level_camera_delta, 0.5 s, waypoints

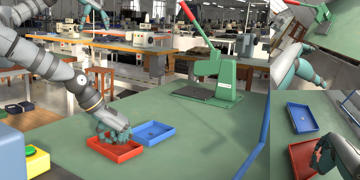R -43 369 698, -2 100 9, 100 2 0, 4, tips 18 32 106, 18 59 108, 6 44 69, -10 41 61, -21 40 55. L -179 64 1211, 0 100 0, -94 0 -34, 96, tips 15 12 123, 21 -106 124, 4 -106 125, -13 -107 122, -28 -104 102. Camera 380, 1 27 96, 100 -4 0

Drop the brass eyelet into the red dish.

R500502500500500500501t500499500i500501500m500500501r500500500l500500500 L500500500500500500500
